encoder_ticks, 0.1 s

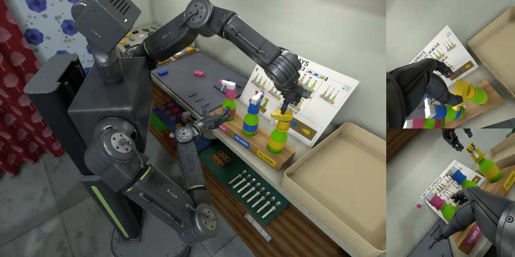R joints 45 24 -90 131 142 61 -14, 367 130 984, 20 98 0, 98 -20 0, 81, tips 13 -11 103, 18 89 104, 3 89 105, -10 90 102, -23 85 87. L joints 128 -4 -128 70 105 -79 103, 594 3 1079, 0 -1 -100, -75 -66 1, 55, tips 12 -6 104, 20 -73 105, 5 -73 106, -9 -34 56, -18 -33 50. Torso joints 681. Base. Camera 285 -565 1569, -1 70 -71, 100 -2 -4
2555,2323,1022,3538,3667,2743,1893,81,13,-11,103,18,89,104,3,89,105,-10,90,102,-23,85,87,3505,2001,589,2839,3240,1146,3216,55,12,-6,104,20,-73,105,5,-73,106,-9,-34,56,-18,-33,50,681,0,0,2048

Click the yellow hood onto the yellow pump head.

2554,2323,1021,3536,3665,2742,1894,81,13,-11,103,18,91,104,3,89,105,-10,90,102,-23,87,86,3518,1944,528,2784,3321,1126,3249,55,12,-6,104,20,-73,105,5,-74,106,-9,-34,56,-18,-33,50,683,0,0,2048
